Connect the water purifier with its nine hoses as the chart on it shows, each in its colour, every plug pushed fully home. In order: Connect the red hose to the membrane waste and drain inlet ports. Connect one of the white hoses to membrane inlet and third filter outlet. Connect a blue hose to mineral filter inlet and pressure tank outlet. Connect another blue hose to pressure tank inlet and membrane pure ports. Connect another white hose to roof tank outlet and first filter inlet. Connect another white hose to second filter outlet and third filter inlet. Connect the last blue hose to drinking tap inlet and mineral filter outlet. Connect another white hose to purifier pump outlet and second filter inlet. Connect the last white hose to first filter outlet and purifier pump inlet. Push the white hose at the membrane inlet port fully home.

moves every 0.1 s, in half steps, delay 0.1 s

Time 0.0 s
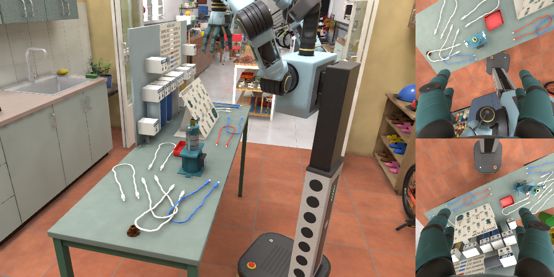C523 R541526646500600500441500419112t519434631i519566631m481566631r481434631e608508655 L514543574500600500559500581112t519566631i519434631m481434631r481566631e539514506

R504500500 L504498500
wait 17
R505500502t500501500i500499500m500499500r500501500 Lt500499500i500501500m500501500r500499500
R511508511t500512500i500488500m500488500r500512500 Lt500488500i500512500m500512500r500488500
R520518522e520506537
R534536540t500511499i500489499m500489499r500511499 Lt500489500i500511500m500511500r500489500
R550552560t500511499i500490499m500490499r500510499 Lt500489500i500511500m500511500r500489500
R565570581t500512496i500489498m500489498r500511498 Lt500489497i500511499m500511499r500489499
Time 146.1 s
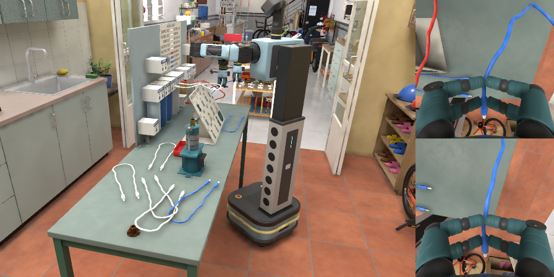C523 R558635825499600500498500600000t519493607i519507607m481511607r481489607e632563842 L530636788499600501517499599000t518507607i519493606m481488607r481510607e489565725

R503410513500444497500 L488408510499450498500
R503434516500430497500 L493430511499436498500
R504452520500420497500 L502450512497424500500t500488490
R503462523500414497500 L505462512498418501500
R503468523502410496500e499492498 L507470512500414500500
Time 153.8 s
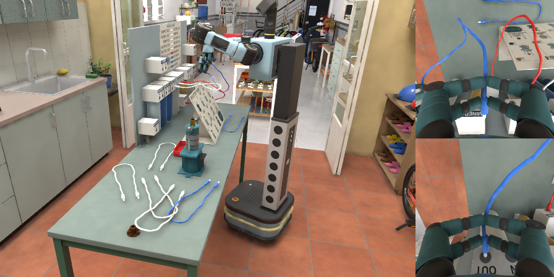C523 R496624832495600501476499403000t519493608i519506607m481511607r481490607e575566840 L505597775500600500475500403000t518508608i519494606m481489607r481510607e496542699

R482498504
R484500503
hold
R490500501
R488500502
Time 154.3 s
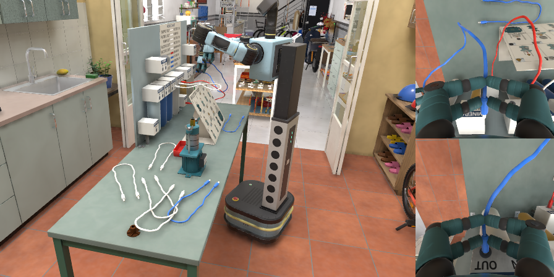C523 R493624832495600501476499403000t519493608i519506607m481511607r481490607e572567836 L506597775500600500475500403000t518508608i519494606m481489607r481510607e496542699

R486500503
hold
R490500501
R490500501
hold
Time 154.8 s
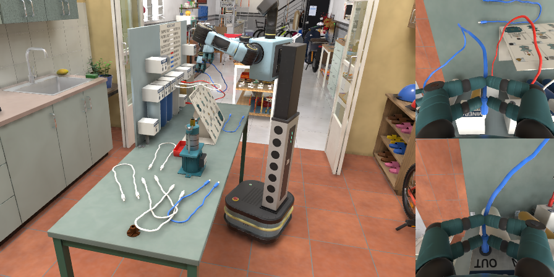C523 R492624833494600501476500403000t519493608i519506607m481511607r481490607e571567835 L506597775500600500475500403000t518508608i519494606m481489607r481510607e496542700

R488500502
hold
hold
hold
hold
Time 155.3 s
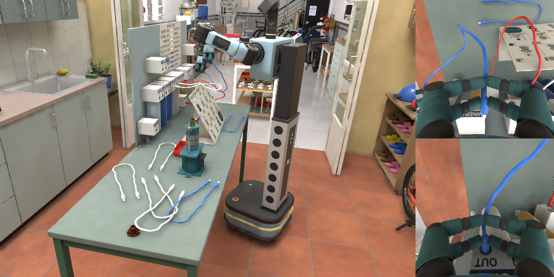C523 R492624833494600501476500403000t519493608i519506607m481511607r481490607e571567835 L506597775500600500475500403000t518508608i519494606m481489607r481510607e496542700

R496502499t500510491i500485486m500483486r500517486
R503502497t500502496i500494494m500492494r500508493
R505502496t500492500i500507500m500503500r500496500
Rt500488501i500512502m500508502r500492501
Rt500488503i500514503m500509503r500491502
R506498498i500512502r500493502
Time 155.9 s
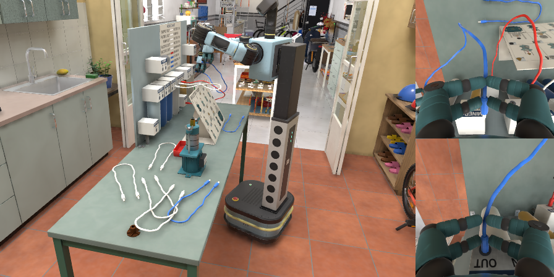C523 R492624833494600501476500403008t519487608i519511607m481514607r481486607e572567836 L505597776500600500475500403000t518508608i519494606m481489607r481510607e496542699

R511490496t500498501i500504501m500503501r500497501
R520482497
R537470497i500498500m500499500r500501500
R553458500
R570440507499498498500 L501500504
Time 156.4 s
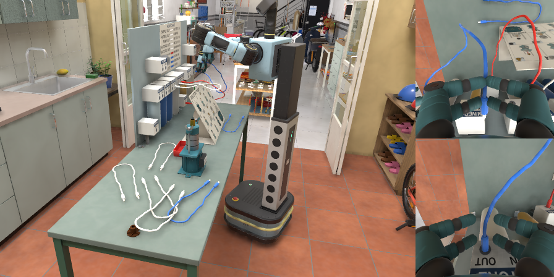C523 R494622832494600501476500403024t519480610i519520609m481520610r481480609e574566839 L505597775500600500475500403000t518508608i519494606m481489607r481510607e496542699

R579424514 L501500510
R573410531 L501500527
R557402546501498496500e545458524 L497502546
R531404557e519456506 L489514565
R508412559 L480530575
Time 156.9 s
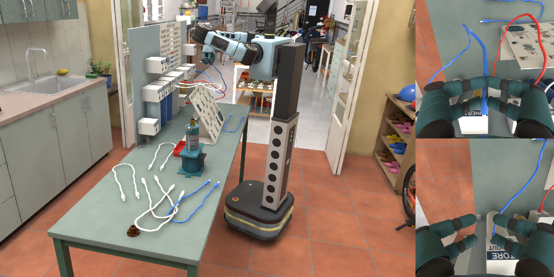C523 R508606837494600501477500403023t519481610i519519609m481519609r481481609e587559849 L505597779500600500475500403000t518508608i519494606m481489607r481510607e496542703

R497430550499500498500 L471552574
R493450534 L461572565
R496472518 L457590545
L454598527e499552534
R502494499 L458590513e499544522
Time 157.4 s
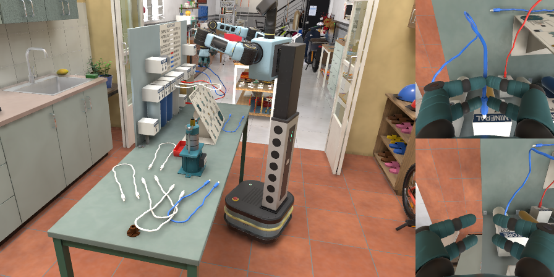C523 R509593847496600500478500403023t519481610i519519609m481519609r481481609e586553847 L498609794501600499475499403000t518508608i519494606m481489607r481510607e498549718

L466574506
L477550502
L487530498
L495516498
L497506497501500502500
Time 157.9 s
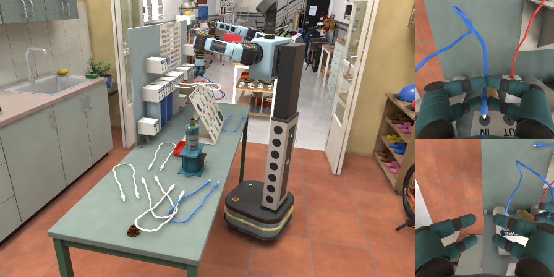C523 R509592847496600501478500403023t519481610i519519609m481519609r481481609e586553847 L491623797501600500475500403000t518508608i519494606m481489607r481510607e498556721

hold
hold
hold
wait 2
L500498500501498502500
L494496502501496502500
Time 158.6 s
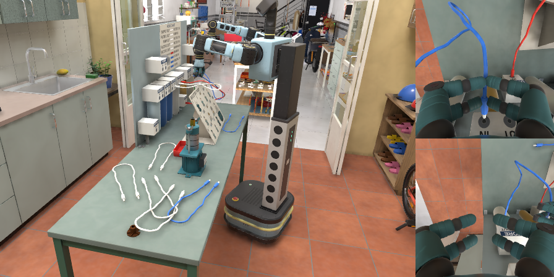C523 R509592847496600501478500403023t519481610i519519609m481519609r481481609e586553847 L491624797500600500475500403000t518508608i519494606m481489607r481510607e497556721

L487496505501496502500
L482496504
R501498497 L480498505
L480498503
L477498502r500481483
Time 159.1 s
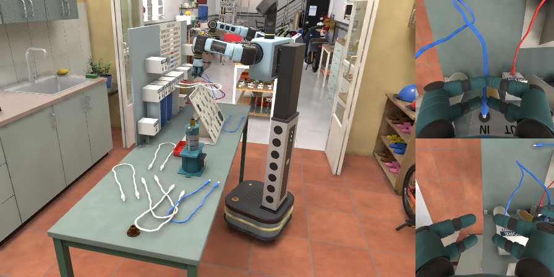C523 R509592847496600501477500403023t519481610i519519609m481519609r481481609e586553847 L488624798499600500477500403000t518508608i519494606m481489607r481511607e498557722

L477498502
hold
L487500500
L483500500
L481500500
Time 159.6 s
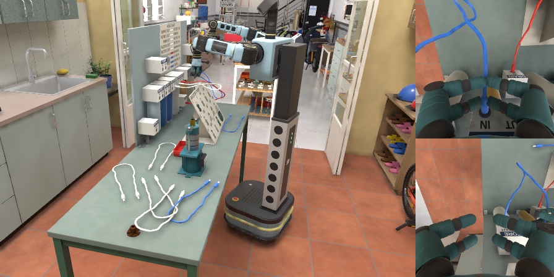C523 R509592847496600501477500403023t519481609i519519609m481519609r481481609e586553847 L486623798499600500477500403000t518508608i519494606m481489607r481511608e499558723

L481500500
L485500501
L485500499
L483500500r500481482
L481500500
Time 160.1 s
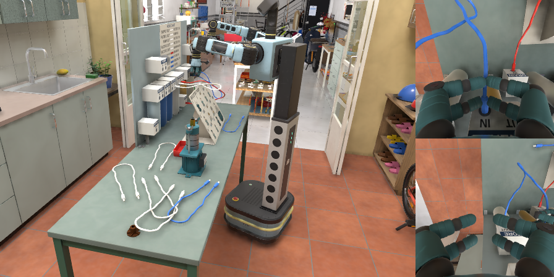C523 R509592847496600501478500403023t519481609i519519609m481519609r481481609e586553847 L485624799498600500477500403000t518508608i519494606m481489607r481511608e499558724

hold
hold
hold
hold
L497502497t500487488m500518484r500481483
L500500494t500493492i500509492m500512490r500487489
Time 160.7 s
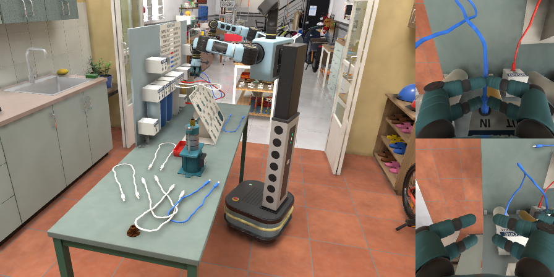C523 R510592847496600501477500403023t519481610i519519609m481519609r481481609e586553847 L485624799498600500477500403000t518508609i519494606m481489607r481511608e499558724

Lt500503498i500496500m500500498r500499497
Lt500510500i500488503m500492502r500507501
Lt500511501i500486504m500491502r500508501
Li500487504m500492503r500508502
L509492495t500503501i500493502m500496501r500504501
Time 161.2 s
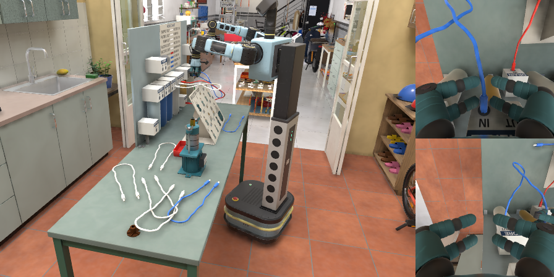C523 R508592847496600501478500403023t519481610i519519609m481519609r481481609e586553847 L484624798499600500477500403018t518518608i519484608m481482608r481517608e498558723

L517482494i500498500m500499500
L529464492i500501500m500501500
L540446488
L556424484501500497500
L570408481e504450482
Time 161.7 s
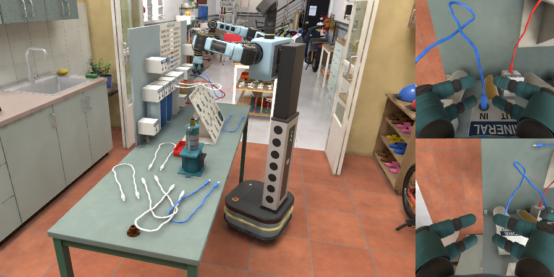C523 R508592847496600501478500403023t519481610i519519609m481519609r481481609e586553847 L489617797498600501477500403022t518519609i519480609m481481609r481519609e498555721

L572402481499502498500
L568410482
L552430486499502496500
L537450491499502496500
L521470494
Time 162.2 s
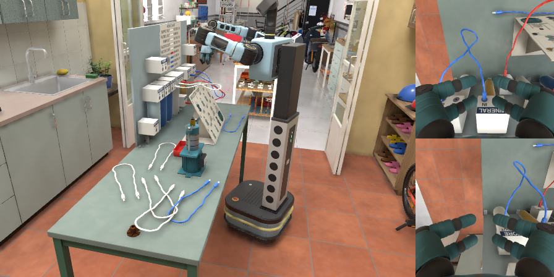C523 R509592847496600501478500403023t519481610i519519609m481519609r481481609e586553847 L502599794499600501476501403022t518519609i519481609m481481609r481519609e499545717

hold
hold
L503498497
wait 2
R509498497500508500500 L509498495500506500500
R517500494500518500500 L516498492500516500500
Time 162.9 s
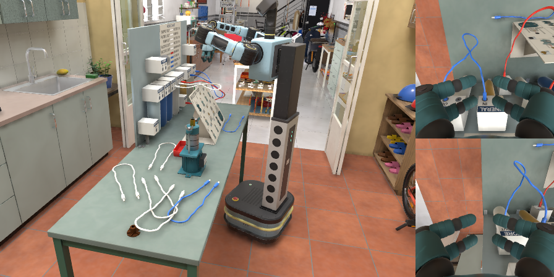C523 R509592847496600501478500403023t519481610i519519609m481519609r481481609e586553847 L504597794500600500476500403022t518519609i519481609m481481609r481519609e499544717

R529500485500532500500 L524498485500530500500
R536500476500546500500 L530498477500542500500e495498485
R541500454499562498500 L522498456500556500500e489500468
R536502430499574498500 L511498435499566498500e484502448
R525506398497580497500 L487498409497570497500
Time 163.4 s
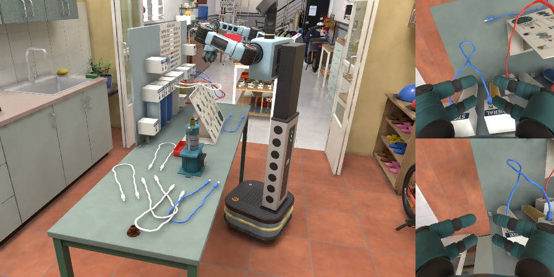C523 R514592844496600502453500411023t519481610i519519609m481519609r481481609e591553850 L509597790500600500454501411022t518519609i519481609m481481609r481519609e498544714

R512508373494582496500 L462498388497572497500
R502510351494582494500e458490471 L442498374497570497500
R496510340492582494500 L430498364495570498500
R492510335492580496500 L428498362495568498500
R493510339491578499500 L429498366494566500500e508526385
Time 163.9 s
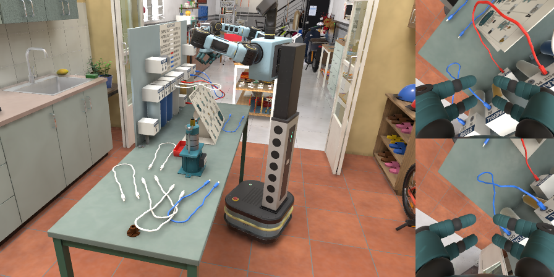C523 R516594818500600501411500453023t519481610i519519609m481519609r481481609e586552847 L501596768501600499416501446022t518519609i519481609m481481609r481519609e494547692

R495508355491570499500 L437500382494558500500e515520399
R496508376492560501500 L447500400494550500500
R499506407494546500500 L461498427496538499500
R501504436494532500500 L473498448496526501500
R501502466496518501500 L485498471496514501500
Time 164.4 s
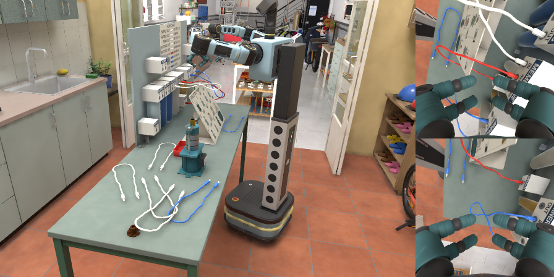C523 R515596788500600497400500501023t519481610i519519609m481519609r481481609e575550837 L487596744501600496401501485022t518519609i519481609m481481609r481519609e496552671

R501500485
L501498497498502501500
hold
hold
hold
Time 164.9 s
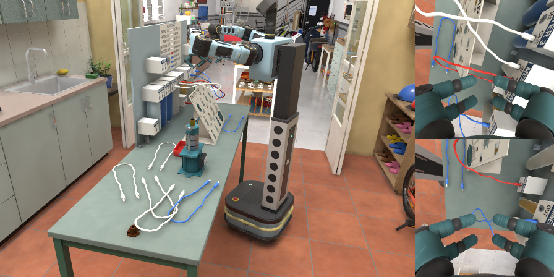C523 R514596784499600495400500509023t519481610i519519609m481519609r481481609e574550835 L485596740501600495400500491022t518519609i519481609m481481609r481519609e497553668

hold
R504500501 L505500502
R507500502
hold
L505498502
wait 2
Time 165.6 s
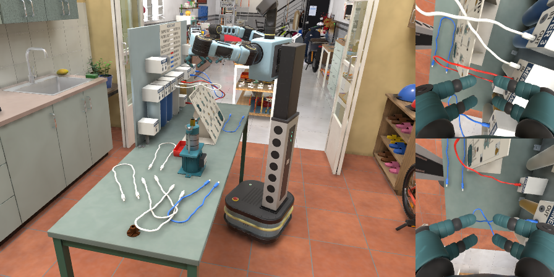C523 R515597784499600495400500509023t519481610i519519609m481519609r481481609e574550835 L485596740501600495400500491022t518519609i519481609m481481609r481519609e497553668

R503498501
B499500500
B493501496
B482503489
R508498497500500500500 B470506482
R512494493 B459508476
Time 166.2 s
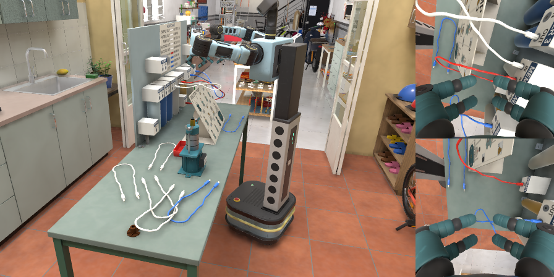C523 R518597783500600495401500511023t519481610i519519609m481519609r481481609e578550833 L488597740501600495400500493022t518519609i519481609m481481609r481519609e499553667

B449510470
B442512466
B439513464
B438513464
B440512465
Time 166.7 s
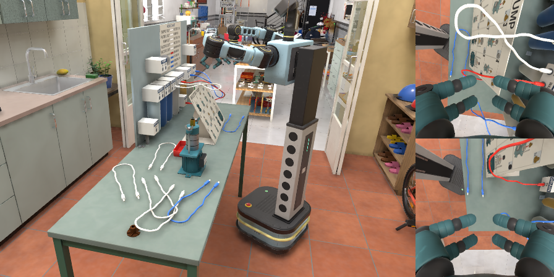C523 R547596770499600495403500523023t519481610i519519609m481519609r481481609e609550815 L512596731500600495400500505022t518519609i519481609m481481609r481519609e512553659

B445511467
B452510471
B461508477
B473505484
B485502492
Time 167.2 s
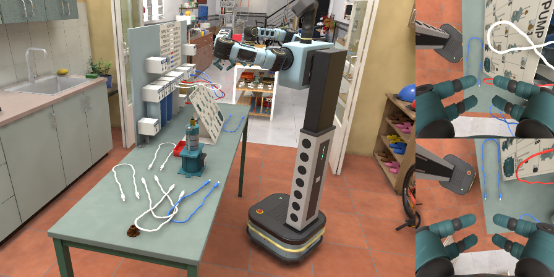C523 R570596757498600496406500533023t519481610i519519609m481519609r481481609e638550794 L531596722499600495401500516022t518519609i519481609m481481609r481519609e523553651

hold
hold
hold
hold
hold
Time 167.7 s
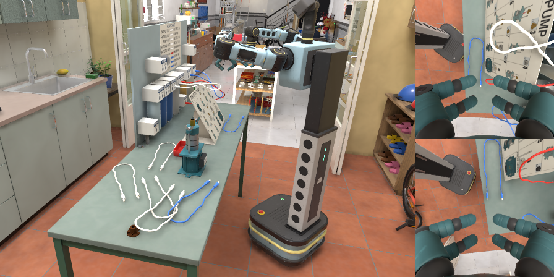C523 R571597757499600495406500534023t519481610i519519609m481519609r481481609e642550791 L532597722499600495401500517022t518519609i519481609m481481609r481519609e525553649

hold
hold
hold
R501514502 L499512503
R501532502 L499524503
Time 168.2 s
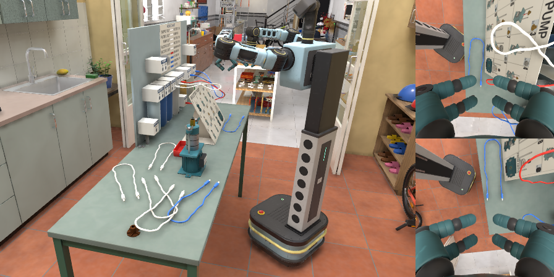C523 R571596756498600495406500534023t519481610i519519609m481519609r481481609e642550791 L532596721499600495401500517022t518519609i519481609m481481609r481519609e525553649

R501560502 L498534501
R499586503 L497540502500502500500
R498618504 L497540502
R496642505e493560505 L497538502
R496658505 L498524501
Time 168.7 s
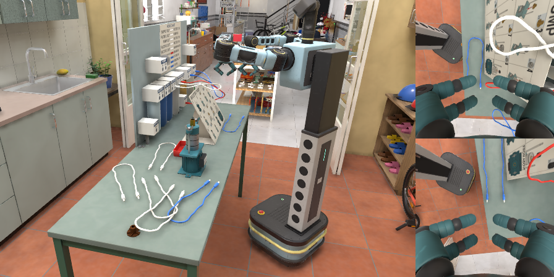C523 R570613757499600495406500534022t519481609i519519609m481519609r481481609e641557792 L531604722500600495402500518022t518519609i519481609m481481609r481519609e525556649

R497662507 L501512502
R497656507
R497646507
R498624504e486560483
R499598503e490546485
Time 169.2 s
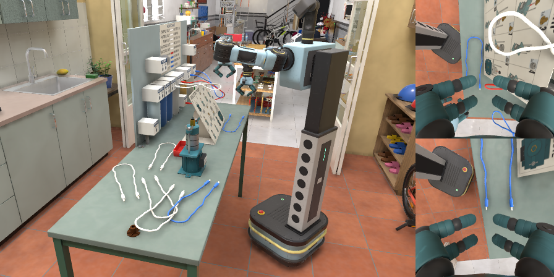C523 R569649758499600495406501534022t519481609i519519609m481519609r481481609e638575790 L530607722499600495402500518022t518519609i519481609m481481609r481519609e524557649

R499566503e492530488
R501540502
hold
R503506501
hold
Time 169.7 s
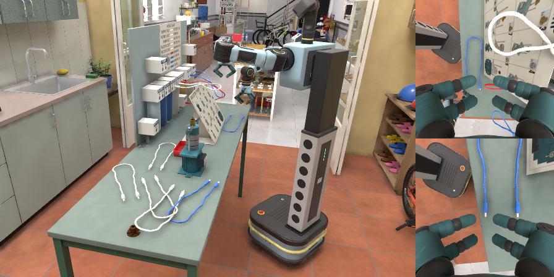C523 R568658759499600495406500534022t519481609i519519609m481519609r481481609e637579788 L530607722499600495402500518022t518519609i519481609m481481609r481519609e524557649

hold
hold
R499512496
R497530488502500499500
R493558478504500499500
R490578468504502499500
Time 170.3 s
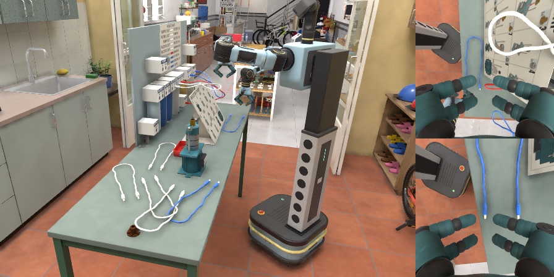C523 R568662758499600496406500534022t519481609i519519609m481519609r481481609e636581787 L531607722499600495402500518022t518519609i519481609m481481609r481519609e524557649

R490590468504502499500
R491590472504502499500
R495582482e480542453
R499570488
R502552496
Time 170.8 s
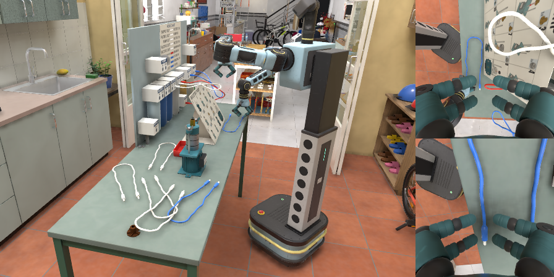C523 R565680752501600499406501535022t519481609i519519609m481519609r481481609e630591778 L530607722499600495402500518022t518519609i519481609m481481609r481519609e524557649

R503534498t500505500i500495500m500495500r500505500
R503518501
Rt500505500i500495500m500496500
Rt500504501i500496501m500496501r500504501
Rt500504501i500496501m500496501r500504501
